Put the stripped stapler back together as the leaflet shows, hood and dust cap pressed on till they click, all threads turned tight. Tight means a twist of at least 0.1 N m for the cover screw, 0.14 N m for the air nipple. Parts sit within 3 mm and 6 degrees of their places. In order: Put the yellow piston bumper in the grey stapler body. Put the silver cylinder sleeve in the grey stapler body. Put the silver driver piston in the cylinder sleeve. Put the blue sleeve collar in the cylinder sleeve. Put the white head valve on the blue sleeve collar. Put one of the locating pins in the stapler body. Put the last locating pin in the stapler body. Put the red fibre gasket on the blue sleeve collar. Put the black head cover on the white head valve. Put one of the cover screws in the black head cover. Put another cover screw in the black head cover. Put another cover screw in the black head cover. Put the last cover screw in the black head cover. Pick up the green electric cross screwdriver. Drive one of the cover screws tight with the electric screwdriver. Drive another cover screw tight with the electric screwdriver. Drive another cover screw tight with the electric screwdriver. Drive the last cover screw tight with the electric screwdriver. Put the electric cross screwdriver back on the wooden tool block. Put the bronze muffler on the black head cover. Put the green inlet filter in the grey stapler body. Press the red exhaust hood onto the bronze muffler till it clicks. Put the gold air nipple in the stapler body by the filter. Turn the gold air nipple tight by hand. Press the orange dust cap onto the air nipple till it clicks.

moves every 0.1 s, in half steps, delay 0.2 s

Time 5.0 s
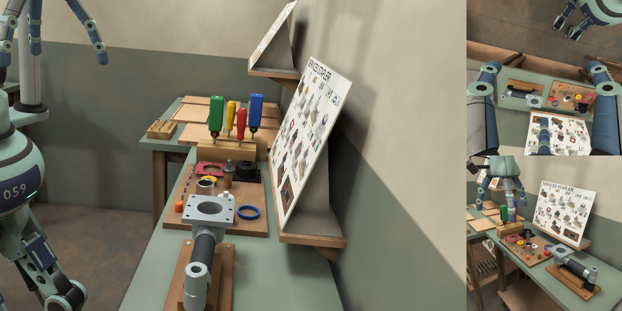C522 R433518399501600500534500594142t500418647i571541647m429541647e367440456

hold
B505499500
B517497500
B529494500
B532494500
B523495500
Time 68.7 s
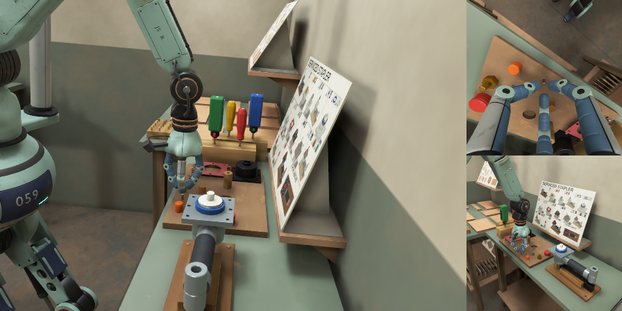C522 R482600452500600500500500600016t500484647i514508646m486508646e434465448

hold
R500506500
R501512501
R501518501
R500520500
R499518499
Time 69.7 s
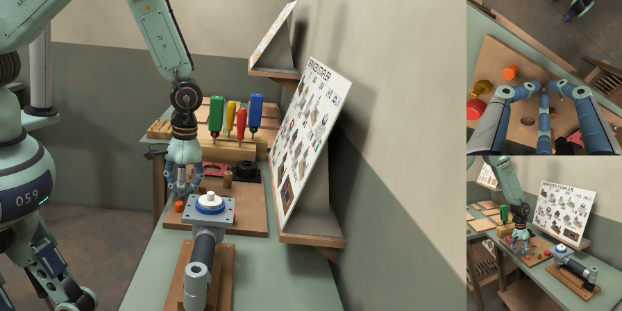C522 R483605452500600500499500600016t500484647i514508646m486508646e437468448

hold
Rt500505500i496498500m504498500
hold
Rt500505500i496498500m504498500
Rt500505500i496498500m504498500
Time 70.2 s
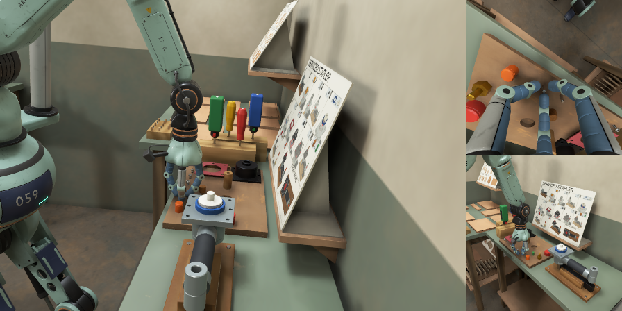C522 R483606452500600500499500600015t500485647i513508646m486508647e438468448

Rt500505500i496498500m504498500
Rt500505500i496498500m504497500
Rt500502499i498499499m502499499
Rt500505497i494496496m506496496
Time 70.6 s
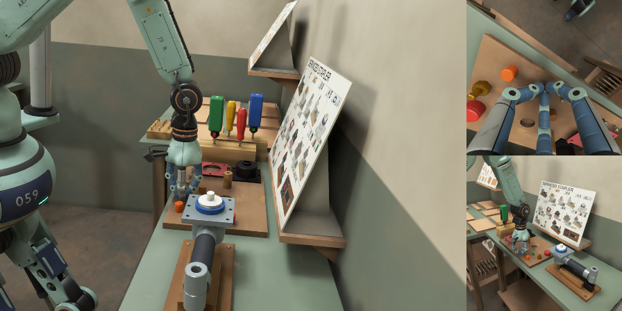C522 R483606452500600500499500600004t500491647i509505647m491505647e438468448

Rt500507496i491495494m509495494
Ri492495495
hold
hold
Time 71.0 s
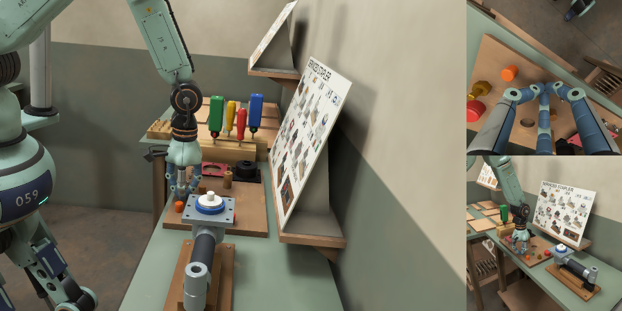C522 R483606452500600500499500600002t500492647i508505646m492505647e438468448

R500476500
R501450499
R509442483500506500500
R519448462500514500500
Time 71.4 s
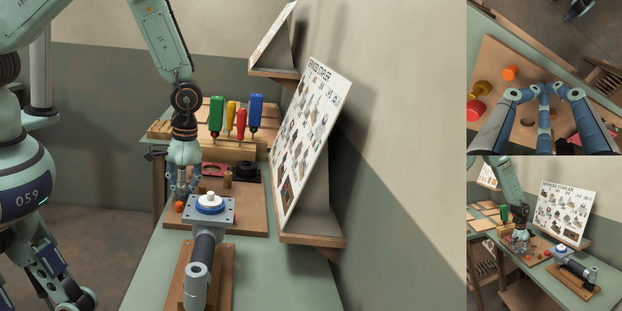C522 R483604452500600500499500600001t500492647i508505646m492505646e437467448

R531448441500520500500
R539446428500524500500
R541448420500526500500
R543450418499524501500
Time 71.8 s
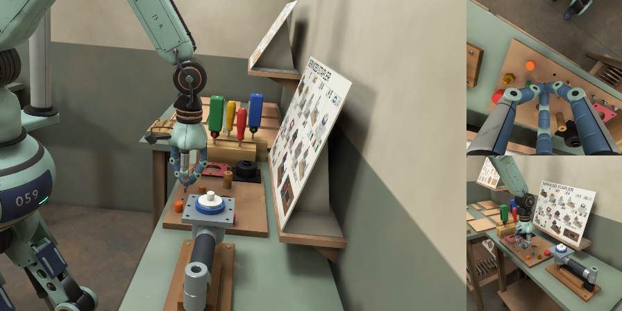C522 R486592445500600500509500600001t500492647i508505646m492505646e431462445

R546454415499524501500
R546458415500524500500
R546458415500526500500
R543462415497526500500
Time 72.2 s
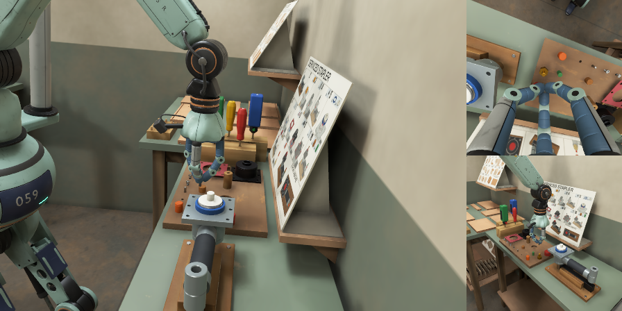C522 R496581426500600500527500596001t500492647i508505646m492504646e430462437

R546466413497524500500
R544472417500522500500
R536488434499518499500
R524504453499514499500
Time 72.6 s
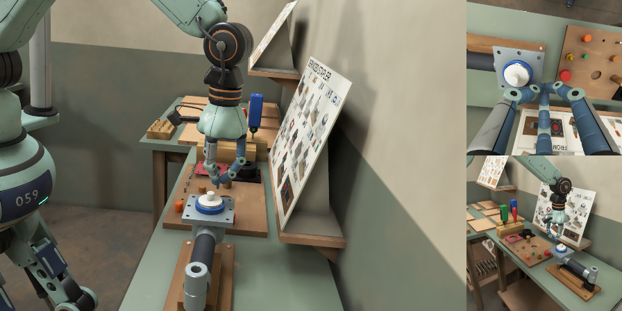C522 R506572407499600500545500589001t500492647i508505646m492504646e433467430

R511520477
R504530493
R501520499
R499508501
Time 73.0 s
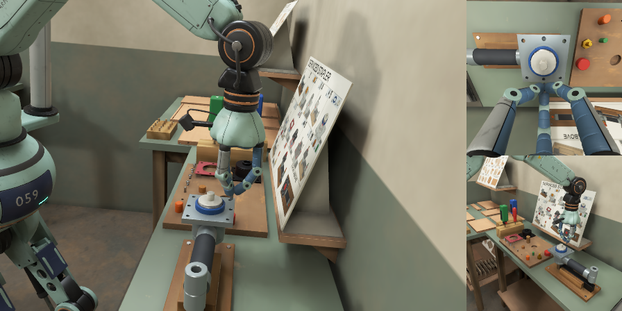C522 R511572396500600500554500584001t500492647i508505646m492504646e437473425

hold
hold
hold
R500502500t500506496m508497496
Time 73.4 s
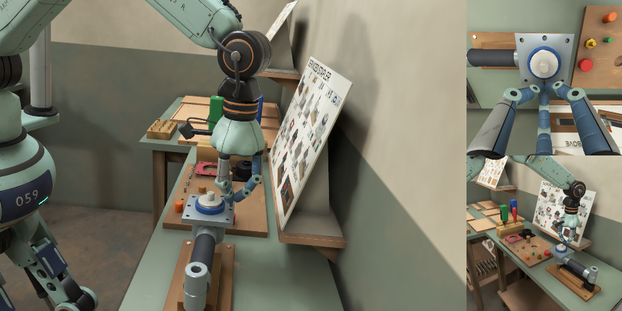C522 R511575396500600500554500584001t500492647i508505646m492504646e438474424

R499504501
R500508503
R501506501
R500506500
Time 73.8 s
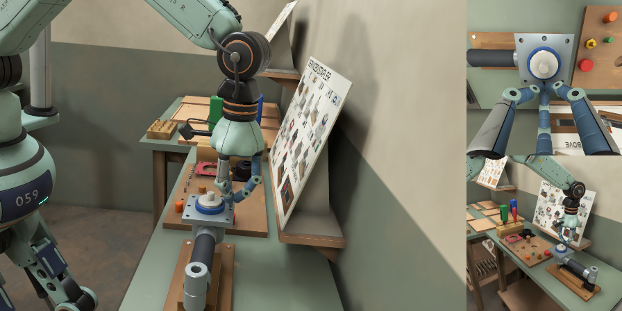C522 R511576396500600500554500584001t500492646i508505646m492505646e438474424

R500506500
R500506500
R500508500
R500508500
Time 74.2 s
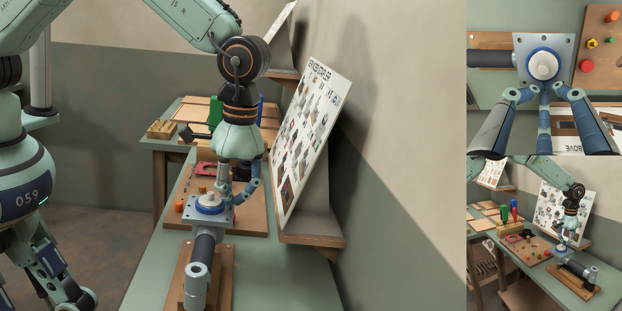C522 R511577396500600500554500584001t500492646i508505646m492505646e439474424

hold
hold
hold
Rt500503499i496498498m504498498
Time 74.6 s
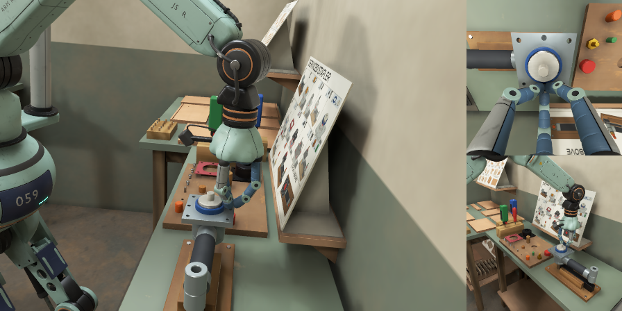C522 R511578396500600500554500584001t500492646i508505646m492505646e439475424

Rt500501500i499500500m501500500
R500498500t500498500i502501500m498501500
Rt500496500i504502500m496502500
Rt500494499i505503499m495503499
Rt500494500i504502500m496502500
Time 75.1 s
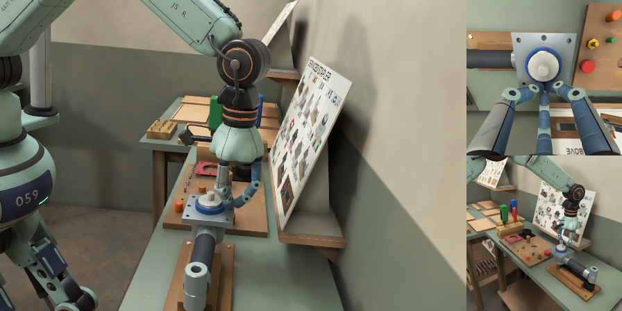C522 R511578396500600500554500584005t500491647i509506647m490506647e439475424

Ri502501500m498501500
hold
hold
hold
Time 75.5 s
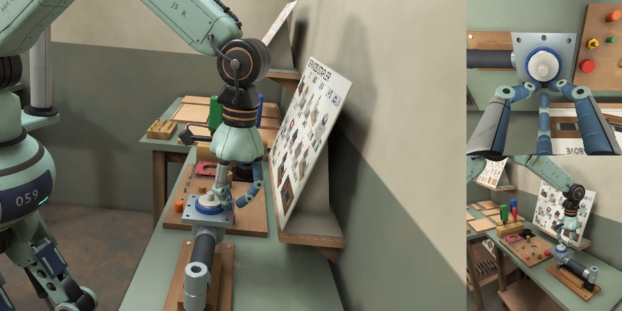C522 R511578396500600500554500584015t500484646i513508646m487508646e439475424

R500494500
R499484501
R496474510500498500500
R490464524500490500500
R479470547500484500500
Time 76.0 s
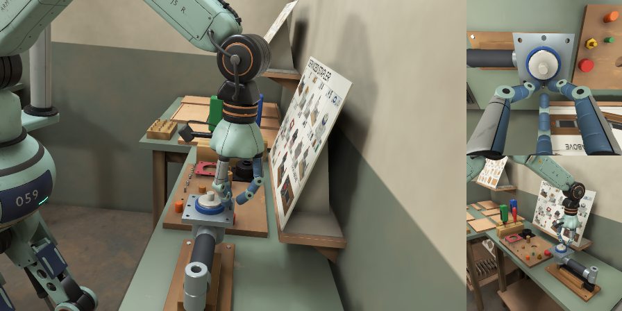C522 R511575397500600500554500584015t500484646i513508646m487508646e438474424

R469488573500478500500
R461508589501476501500
R460522593501474501500
R459530592500474500500
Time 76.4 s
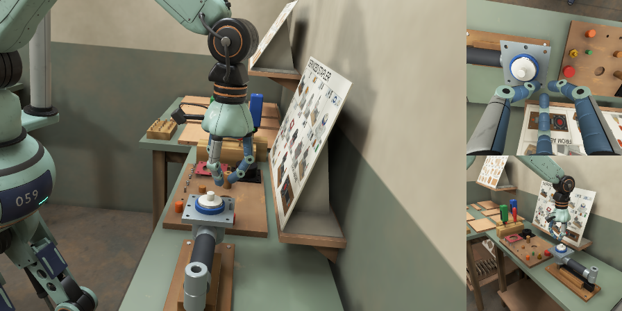C522 R506571409501600500542500591015t500484646i513508646m487508646e433467430

R460536590500474500500
R461540589501474501500i501501500m499501500
R461542586501476501500
R461546586501474501500
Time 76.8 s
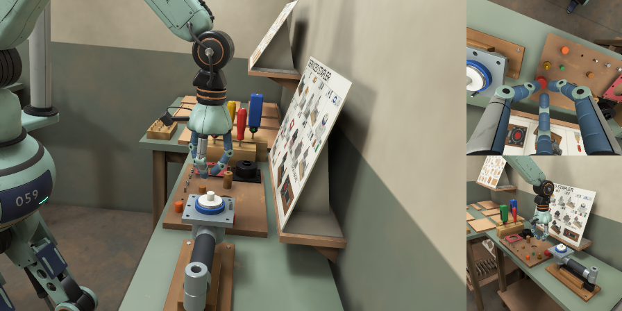C522 R497578430500600500523500597015t500484646i513508646m487508646e429461438

R463548588500474500500
R463552585500474500500
R464556580501474501500
R471552568503478500500
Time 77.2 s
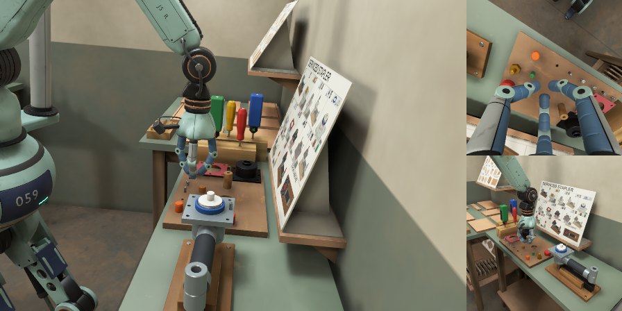C522 R489589449500600499504501600016t500484646i514508646m486508646e430461446

R480546545501484499500
R490530524500490500500
R496514510
hold
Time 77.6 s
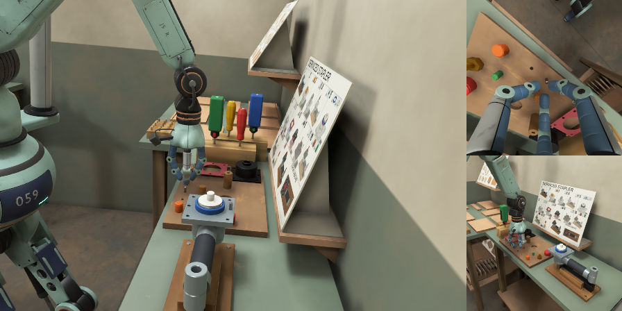C522 R483600462500600499489501599017t500484646i514508646m486509646e434464453

hold
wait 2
R501504499
R501512499
R500518500
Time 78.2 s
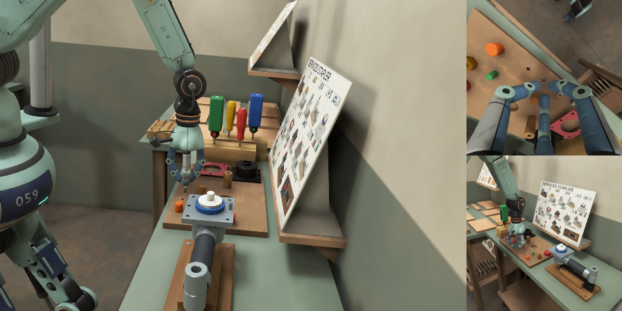C522 R483600463500600500488500599017t500484646i514508646m486509646e435465453

R500520500
R500518500
R500514500
R500510500
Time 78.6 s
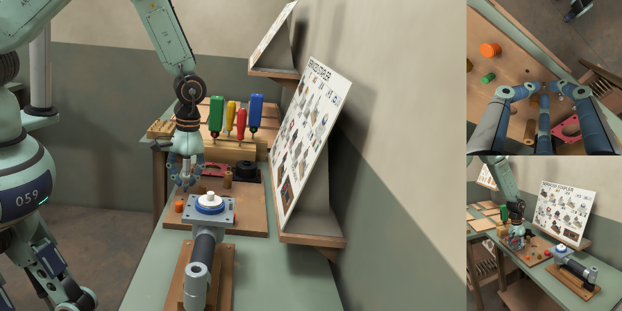C522 R483604462500600500488500599017t500484646i514508646m486509646e437468453

R500506500
hold
hold
Rt500505500i496498500m504498500
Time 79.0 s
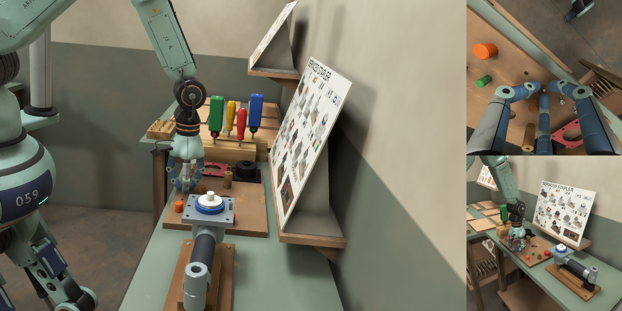C522 R483606462500600500488500599017t500484646i514508646m486509646e438469454

hold
Rt500505500i496497500m504497500
Rt500505500i496497500m504497500
Rt500505500i496497500m504497500
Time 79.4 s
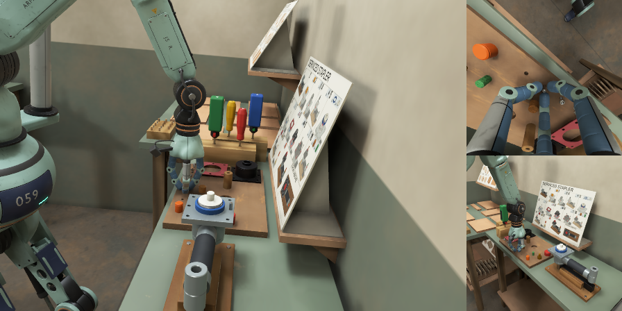C522 R483606462500600500488500599009t500488646i511507646m489507646e438469454

Rt500505500i496498500m504498500
Rt500501499i498499499m502499499
Rt500504497i494496496m506496496
Rt500506496i491495494m509495494
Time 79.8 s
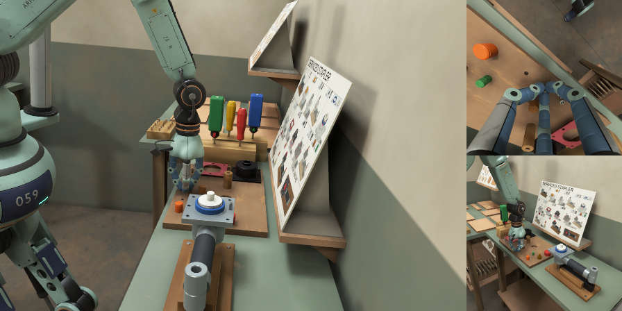C522 R483606462500600500488500599003t500492647i509505647m491505647e438469454

hold
Ri492496496m508496496
Rm507496496
hold
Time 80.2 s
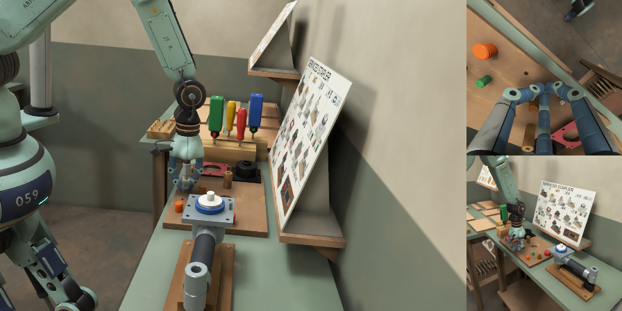C522 R483606462500600500488500599001t500492646i508504646m492504646e438469454

R500496500
R500476500
R499454496
R502444479500496500500
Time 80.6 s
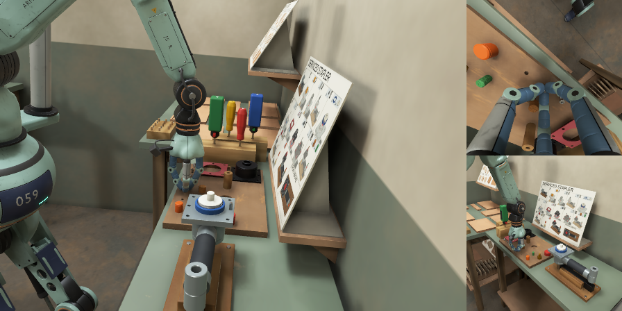C522 R483605462500600500488500599001t500492646i508505646m492504646e438469454

R507446456501490501500
R510448431501488501500
R512448415500486500500
R512448410500486500500
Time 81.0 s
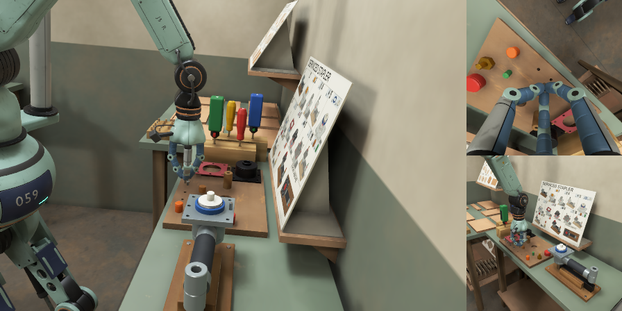C522 R484593455500600500483500599001t500492646i508505646m492504646e431462450

R512452407500486500500
R515454401499486501500
R515456401499484501500
R515458401500484500500
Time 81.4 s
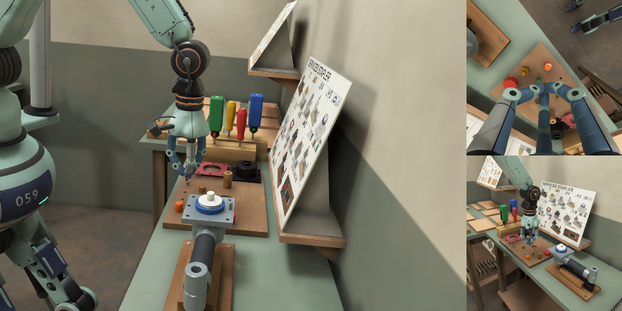C522 R487582435500600501473499596001t500492646i508505646m492504646e425458442

R515460401499486499500
R513466400497486500500
R513474405499486501500
R512488421500490500500
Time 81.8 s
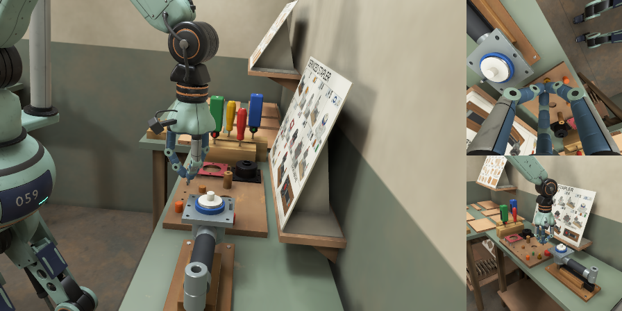C522 R490573413500600501462500592001t500492646i508505646m492504646e423457434

R509502443499492499500
R504520473
R501530493
R500522500499500501500
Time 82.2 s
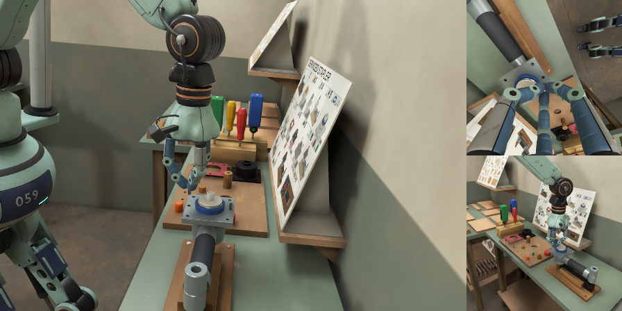C522 R492571397500600501455500589001t500492646i508505646m492504646e424460427

hold
hold
Ri493495495m508497496
hold
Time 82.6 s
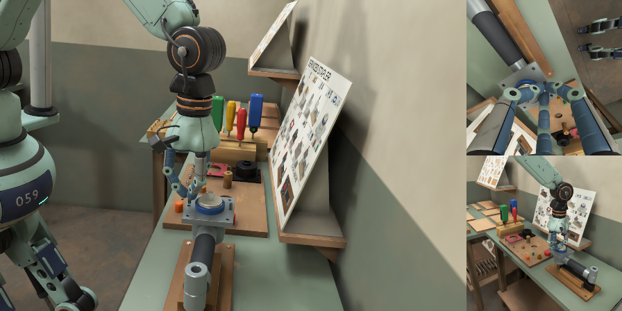C522 R492575397500600500455500589001t500492646i508505646m492504646e427462426

hold
R500502500
R500504500
R500506500
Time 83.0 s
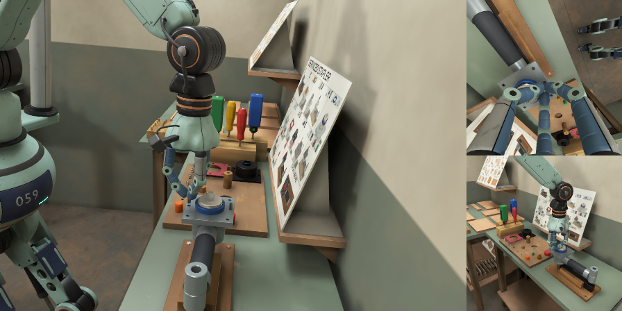C522 R492575397500600500455500589001t500492646i508504646m492505646e426462426

R500506500
R500506500
R500504500
R500506500
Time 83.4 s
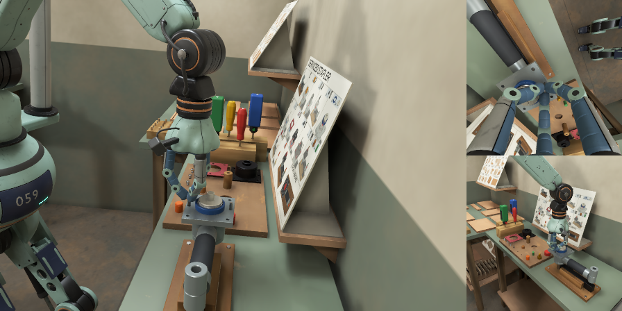C522 R492576397500600500455500589001t500492646i508504646m492505646e427463426

R500508500
R499508501
hold
hold
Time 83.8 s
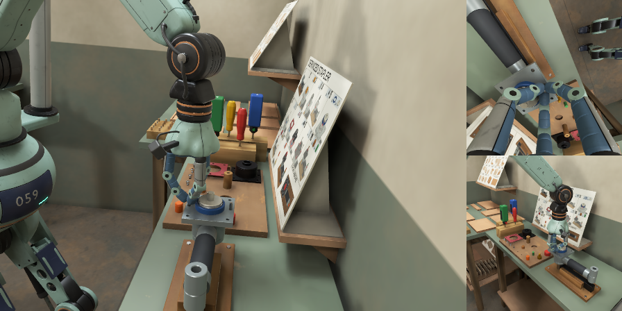C522 R492578397500600500455500589001t500492646i508504646m492505646e428463426

hold
Rt500503499i496498498m504498498
Rt500501500i499500500m501500500
Rt500498500i502501500m498501500
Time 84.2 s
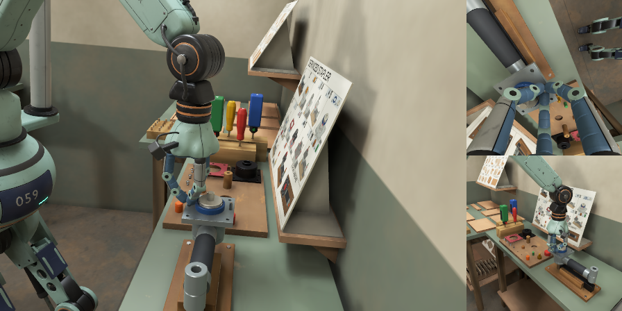C522 R492578397500600500455500589001t500492646i508504646m492505646e428463426

Rt500496500i504502500m496502500
Rt500493499i505503499m495503499
Rt500494500i504502500m496502500
Ri502501500
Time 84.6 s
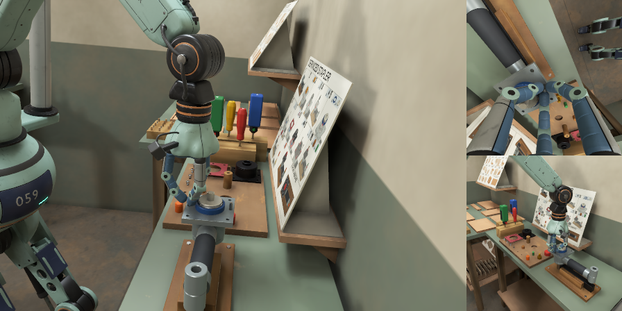C522 R492578397500600500455500589008t500489647i511506646m489506646e428463426

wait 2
R501498499
R500494500
R500486500
R500482511500506500500
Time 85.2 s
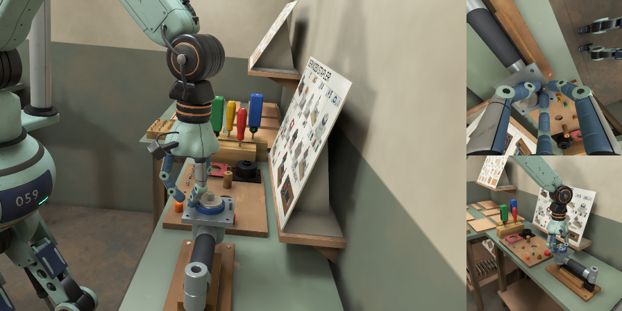C522 R492578397500600500455500589015t500484647i514507646m487508646e428463426

R503482531500520500500
R504486550500530500500
R504494561500534500500
R505500565500536500500
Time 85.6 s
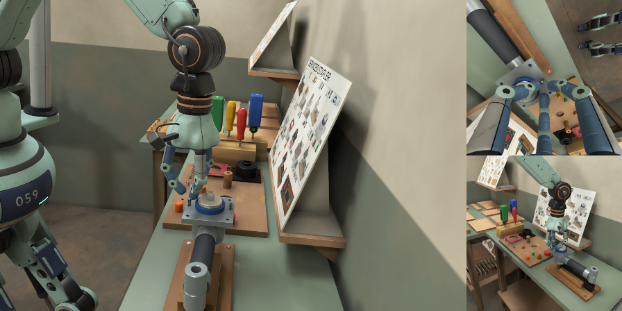C522 R492574400500600500461500592015t500484647i514507646m487508646e426461428

R505502565500538500500
R504504566500538500500
R504506566500538500500
R504508566500538500500
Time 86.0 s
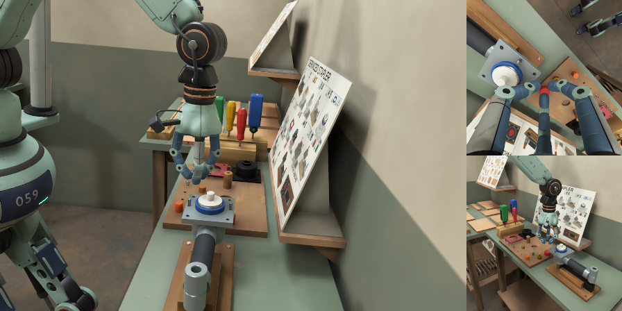C522 R493574414500600500488500599015t500484647i514507646m487508646e425459434

R504508566501538499500
R505508565503536500500t500499500i501501500m499501500
R504510566501538501500
R504512566500538500500t500489500i510506500m490506500
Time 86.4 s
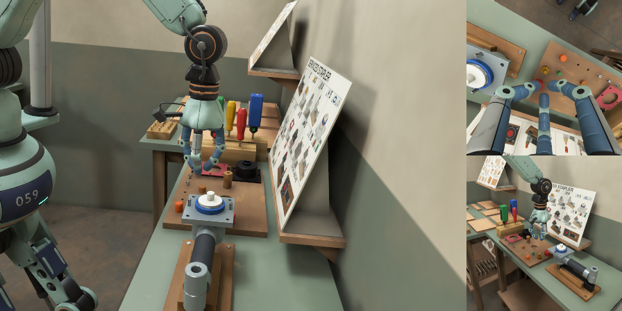C522 R494575429500600499517501599015t500484647i514507646m487508646e426459439

R505512565500538500500
R505512565500538500500t500490500i509505501m491505500
R505512565501536499500t500487500i512507501m488507500
R505514565501536499500t500490500i509506500m491505500
